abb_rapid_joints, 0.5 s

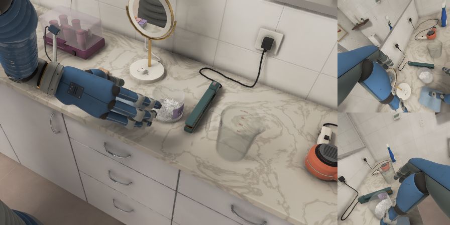R joints 90 -13 39 91 39 92 31, 713 54 144, 77 29 -57, 42 -90 11, 148, tips 27 -12 198, 37 161 200, 7 162 200, -22 162 194. L joints 152 -4 1 112 9 -3 -5, 705 232 425, 0 0 -100, -100 0 0, 154, tips 26 17 196, 37 -167 198, 7 -168 200, -22 -169 194. Torso joints 487. Camera 584 -595 742, 25 66 -71, 95 -29 6
T_ROB_R: MoveAbsJ [89.5,-13.2,38.7,90.6,38.8,91.7,31.3], vmax, fine, tool0;
T_ROB_R: g_MoveTo 147.5;
T_ROB_R: Set_thumb [26.6,-12.1,198.0];
T_ROB_R: Set_index [36.9,161.2,199.5];
T_ROB_R: Set_middle [7.1,161.5,199.5];
T_ROB_R: Set_ring [-21.9,162.3,193.7];
T_ROB_L: MoveAbsJ [152.4,-4.1,1.3,112.1,9.2,-2.9,-4.9], vmax, fine, tool0;
T_ROB_L: g_MoveTo 153.6;
T_ROB_L: Set_thumb [26.4,17.3,196.4];
T_ROB_L: Set_index [37.1,-167.0,198.5];
T_ROB_L: Set_middle [7.1,-167.7,199.6];
T_ROB_L: Set_ring [-22.1,-168.6,193.7];
Set_torso [487.5];

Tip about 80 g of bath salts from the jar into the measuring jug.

T_ROB_R: MoveAbsJ [79.8,-15.4,41.1,77.2,35.8,95.6,38.8], vmax, fine, tool0;
T_ROB_R: Set_thumb [26.4,-11.9,197.5];
T_ROB_R: Set_index [37.0,161.2,200.1];
T_ROB_R: Set_middle [7.0,161.9,199.5];
T_ROB_R: Set_ring [-22.0,162.1,193.7];
T_ROB_L: MoveAbsJ [152.2,-4.2,1.3,112.0,9.2,-2.9,-4.9], vmax, fine, tool0;
Set_torso [489.3];
